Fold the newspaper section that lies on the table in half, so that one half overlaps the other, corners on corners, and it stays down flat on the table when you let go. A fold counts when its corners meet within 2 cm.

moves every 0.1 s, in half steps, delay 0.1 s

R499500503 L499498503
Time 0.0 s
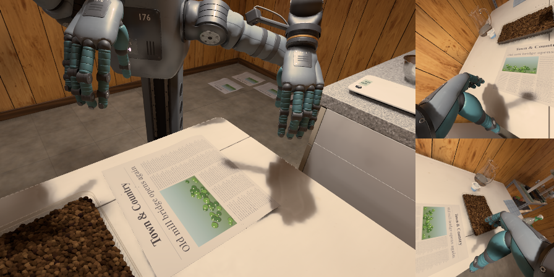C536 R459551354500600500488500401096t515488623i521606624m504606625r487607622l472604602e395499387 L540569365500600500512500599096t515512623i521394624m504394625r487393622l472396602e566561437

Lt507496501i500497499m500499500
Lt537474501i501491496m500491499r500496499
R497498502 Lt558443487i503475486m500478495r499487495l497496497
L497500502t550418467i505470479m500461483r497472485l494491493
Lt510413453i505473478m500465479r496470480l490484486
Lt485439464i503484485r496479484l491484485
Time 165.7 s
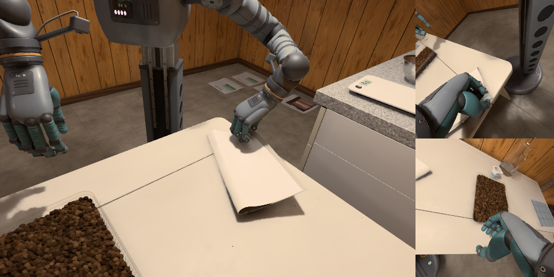C536 R432577348503597522525521406036t515522624i521573625m504572625r488573622l472575609e363520391 L532604401521597516596477517003t515459622i520445624m504437623r488437620l472440609e553552458

L489502502506500464500t502488495l500501500
L492504502506500466500
L494504501505498469500t502488496i500507498
L495504503505498476500t502489496r500499501
L499506503504500486500l500501500
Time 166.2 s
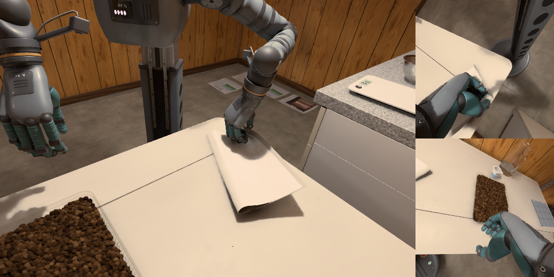C536 R431577348503597522525521406036t515522624i521573625m504572625r488573622l472575609e363520391 L530603400545587520586452516002t515459622i521446624m504439623r488437620l472440609e557550451

L502506503t501490497i500506498
Lt501492498i500505499r500499501l500501500
Lt501493498i500504499m500497502
Lt501494498l500501500
Lt501496499i499503499l500502500
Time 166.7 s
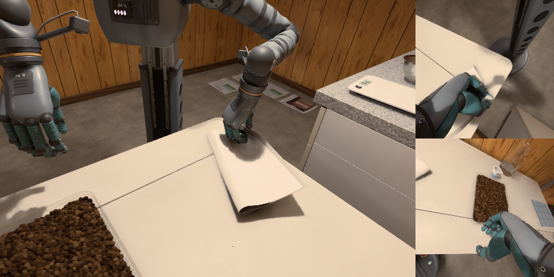C536 R431577348503597522525521406036t515522624i521573625m504572625r488573622l472575609e363520391 L530603400548586520585449516002t515460623i521446625m504439623r488438621l472442609e558550449

Lt500498500i499502500
Lm500496502
Lt501498500i500501500
Lm500497502
Ll500501500
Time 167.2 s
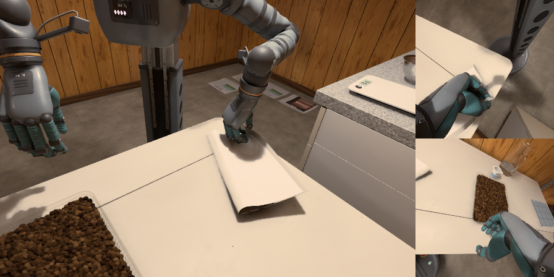C536 R431577348503597522525521406036t515522624i521573625m504572625r488573622l472575609e363520391 L530603400547586520585449516005t515463625i521447625m504439623r488438621l472444609e558550449

L506506506501500502500t500499499i500498500m500496502r499498501l500499501
L513504506498500513500t500507500i501490501m500491502r499493501l499491501
L516504507498498520500t500515500i500480501m500487502r500490500l500484501
L518504508497498523500t500517500i500485500m500486502r500487500l501481499
L518504508498500524500t500514499i500481499m500486502r500488500l501487499
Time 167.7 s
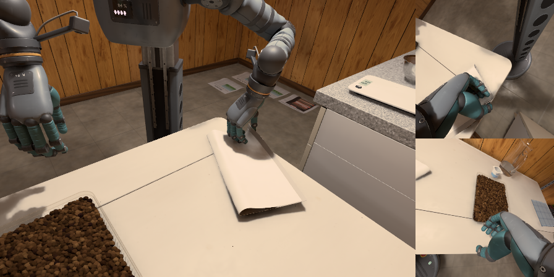C536 R432577348503597522525521406036t515522624i521573625m504572625r488573622l472575609e363520391 L532603401535592518591462517028t515477625i521435625m504433623r488431621l472429610e555550455

L516506507497500523500t500509499i500484499m499487502r500489501l501493499
L513506506498500520500t500502500i500486500m499489503r500490501
L510506506497500515500i500490500m499490503
L510506506500500512500i500493501m500491503r500493501
L510508506501500509500t500499500i500496501
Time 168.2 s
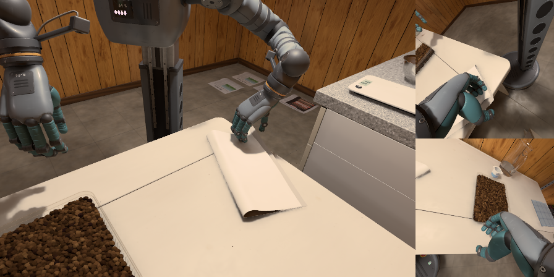C536 R432577348503597522525521406036t515522624i521573625m504572625r488573622l472575609e363520391 L535603401517597515596480518047t515483624i521419624m504424624r488421621l473422609e553550459

L510506506500500504500t500499500i500499501
L509506507i500501501r499498500
L508506505502500499500i500503500r499500500
Li500504500m499497503r500504500
Li500505500m499498503r500505500
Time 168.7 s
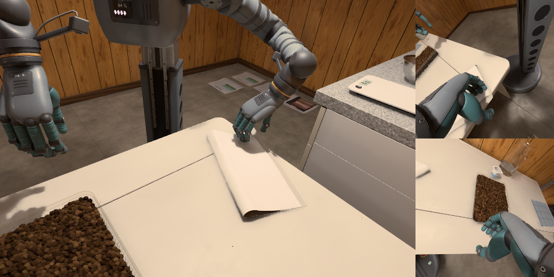C536 R431577348503597522525521406036t515522624i521573625m504572625r488573622l472575609e363520391 L536603401513598514597484518047t515482624i521420625m504420625r487419622l473422609e552550460

Li500504500m499499503
Li500503500m499500502r500502500
hold
Lm500500501
Lm500500501
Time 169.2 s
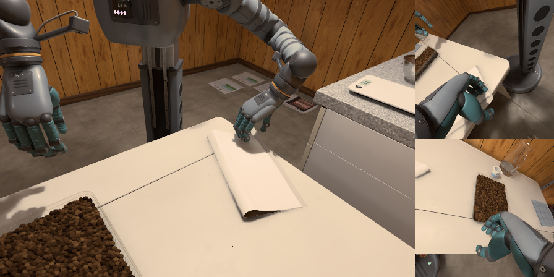C536 R431577348503597522525521406036t515522624i521573625m504572625r488573622l472575609e363520391 L536603401513598514597484518044t515482624i521424625m504422626r487423622l473422609e552550460

Lm500501501
hold
hold
hold
hold
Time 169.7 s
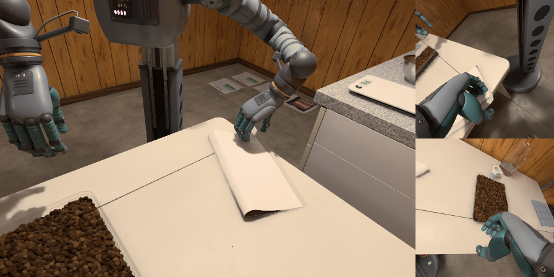C536 R431577348503597522525521406036t515522624i521573625m504572625r488573622l472575609e363520391 L536603401514598514597484518043t515482624i521424625m504425626r487423622l473422609e552550460

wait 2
L503502505m500498501
L503496505
L502488503
L500478500m500499500
L496468481
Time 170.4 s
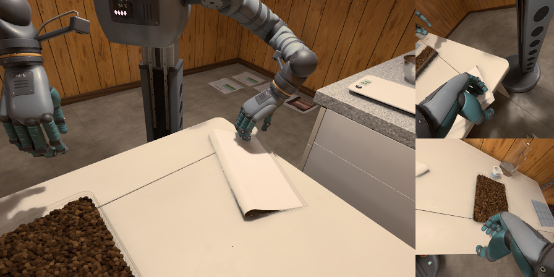C536 R432577348503597522525521406036t515522624i521573625m504572625r488573622l472575609e363520391 L537601402514598515597483518044t515482624i521424625m504423626r487423622l473422609e553550460

L494462466m500501499
L495474475
L498492492
hold
hold
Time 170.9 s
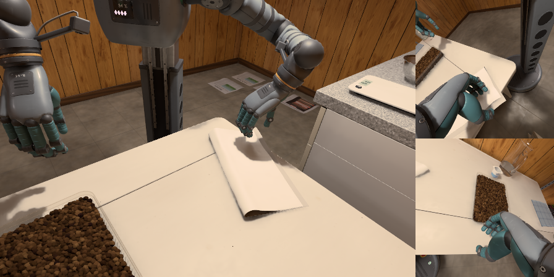C536 R432577348503597522525521406036t515522624i521573625m504572625r488573622l472575609e363520391 L536596396515598515597483518043t515482624i521424625m504424625r487423622l473422609e556549455

hold
hold
hold
L505502485
L512504465
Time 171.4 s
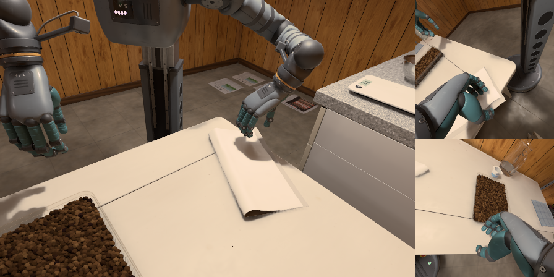C536 R432577348503597522525521406036t515522624i521573625m504572625r488573622l472575609e363520391 L536596396515598515597483518043t515482624i521424625m504424625r487423622l473422609e556549455

L521508446
L525512439
L516520460
L503526489
L498528504
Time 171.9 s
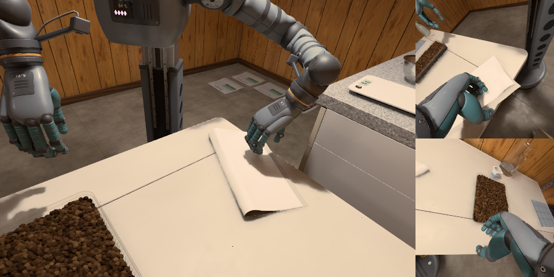C536 R432577348503597522525521406036t515522624i521573625m504572625r488573622l472575609e363520391 L541601384515598515597482518043t515482624i521424625m504424625r487423622l473422609e561548442

L497524502
L489514490
L481506479
L469504467
L461504458m500497502e512492449
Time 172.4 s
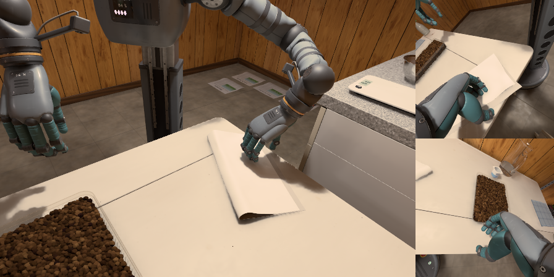C536 R432577348503597522525521406036t515522624i521573625m504572625r488573622l472575609e363520391 L537604379515598515597483518041t515482624i521425625m504427624r487425621l473422609e561549437

L456504454m500496502r500498500
L459502457i500498500m500495502
L465502465m499494502r500497500
L473502474i500498500m499494502
L486498488m499493502
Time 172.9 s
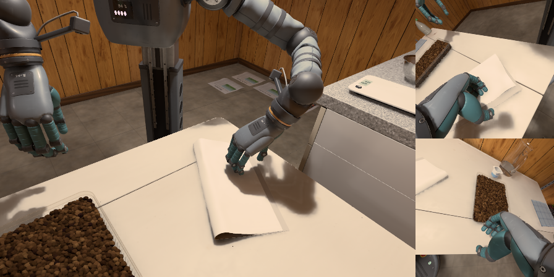C536 R432577348503597522525521406036t515522624i521573625m504572625r488573622l472575609e363520391 L528603369515598515597483518041t515482624i521424625m504427624r487424621l473422609e562548426

L495494499
L498486504i500501500m500494502
L498476504i500501500m500496501r500501500
L499460503m500501499
L499450503m500504499
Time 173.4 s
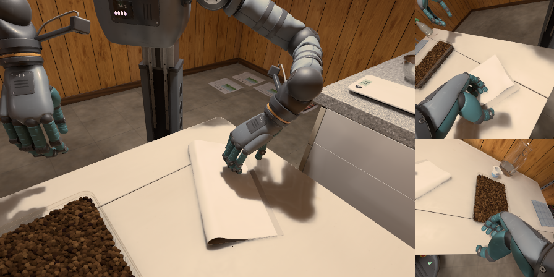C536 R432577348503597522525521406036t515522624i521573625m504572625r488573622l472575609e363520391 L527600368515598515597483518045t515482624i521424625m504420627r488423621l473422609e563547424

L498466504
L498488504
hold
hold
hold
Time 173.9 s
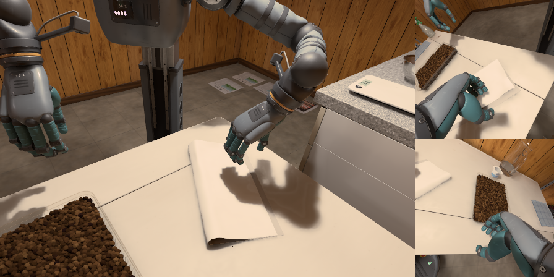C536 R432577348503597522525521406036t515522624i521573625m504572625r488573622l472575609e363520391 L527594368515598515597483518043t515482624i521424625m504424626r488423621l473422609e564545424

hold
hold
L502480503t500505500i500495500m500496500r500495500l500495500
L505458504t500511500i500489500m500490500r500490500l500489500
L509438507t500513500i500487500m500488500r500488500
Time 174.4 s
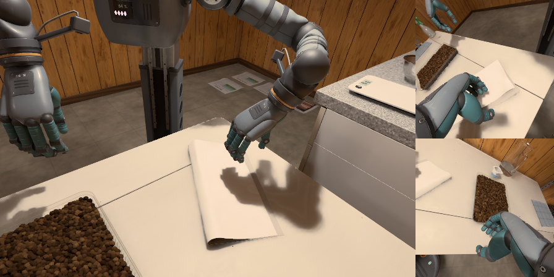C536 R432577348503597522525521406036t515522624i521573625m504572625r488573622l472575609e363520391 L528590368515598515597483518052t515487625i521419625m504419626r487419621l472416609e564543424

L512426509
L518422510r500496500l500498500
L523422512l500498499
L526422513
L527426514
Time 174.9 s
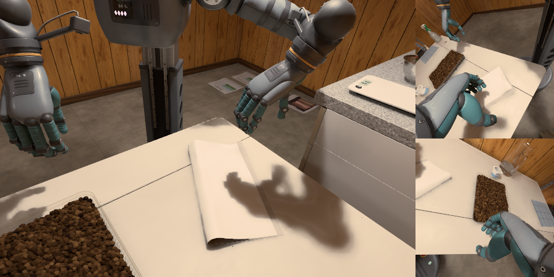C536 R432577348503597522525521406036t515522624i521573625m504572625r488573622l472575609e363520391 L533569370515598514597483518070t515496624i521410625m504411626r487411621l473412609e566539423

L523440512e508470493
L518456510l499496499e509466499
L509476507
hold
hold
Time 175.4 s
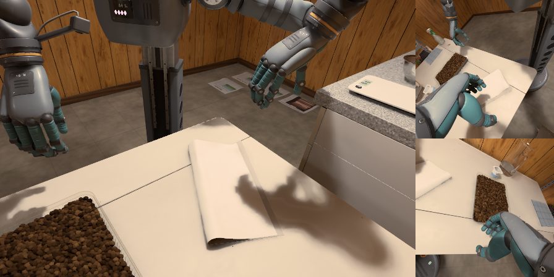C536 R432577348503597522525521406036t515522624i521573625m504572625r488573622l472575609e363520391 L537559372515598515597483518070t515496624i521410625m504411626r487411621l472409609e567534423

hold
hold
hold
hold
hold
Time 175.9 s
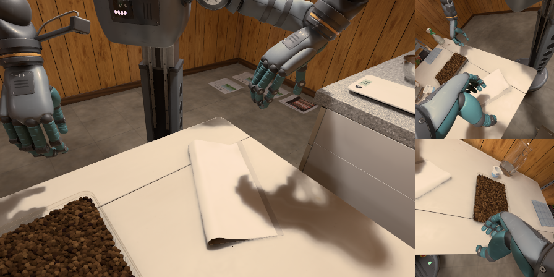C536 R432577348503597522525521406036t515522624i521573625m504572625r488573622l472575609e363520391 L537559372515598515597483518070t515496624i521410625m504411626r487411621l472408608e567534423

hold
hold
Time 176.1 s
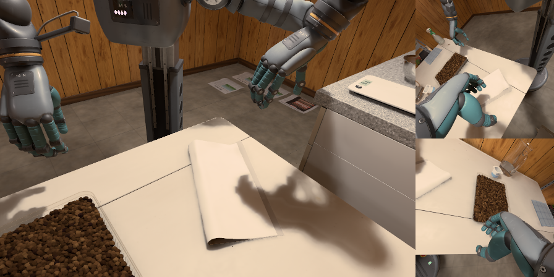C536 R432577348503597522525521406036t515522624i521573625m504572625r488573622l472575609e363520391 L537559372515598515597483518070t515496624i521410625m504411626r487411621l472408608e567534423

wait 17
L499498503
done
